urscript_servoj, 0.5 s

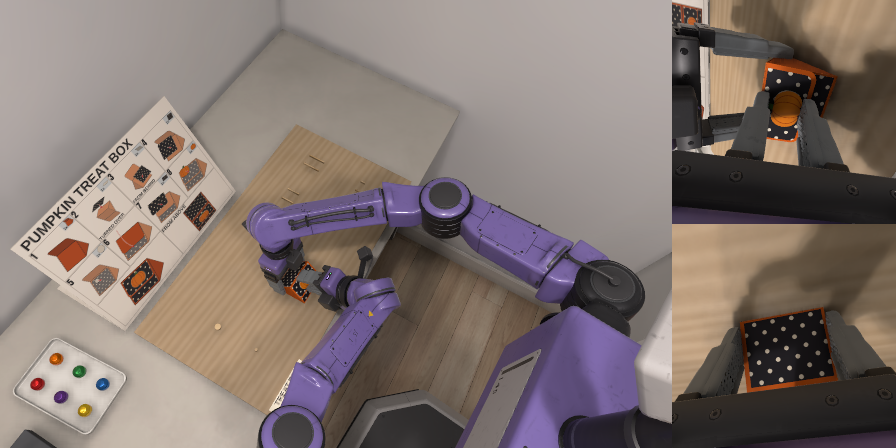R joints 78 14 83 52 -55 -103 -114, 577 -105 30, -20 -1 -98, 8 -100 0, 76. L joints 80 -4 68 84 -121 -93 -130, 526 -110 54, 75 2 -66, -66 -7 -75, 29. Torso joints 818. Base. Camera 326 221 1074, 20 -42 -88, -83 -55 8
servoj([1.3609, 0.2385, 1.4546, 0.9113, -0.9559, -1.7905, -1.9892]) # right
rq_move(50) # right
servoj([1.3887, -0.0765, 1.1895, 1.4598, -2.1065, -1.6234, -2.2741]) # left
rq_move(176) # left
set_torso([0.818])
set_base([0.000, 0.000, 0.0000])

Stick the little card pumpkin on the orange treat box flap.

servoj([1.3596, 0.2347, 1.4554, 0.9028, -0.9548, -1.7917, -1.9935]) # right
rq_move(65) # right
servoj([1.3859, -0.0809, 1.1783, 1.4327, -2.1181, -1.5908, -2.2900]) # left
rq_move(191) # left
set_base([0.000, 0.000, 0.0004])
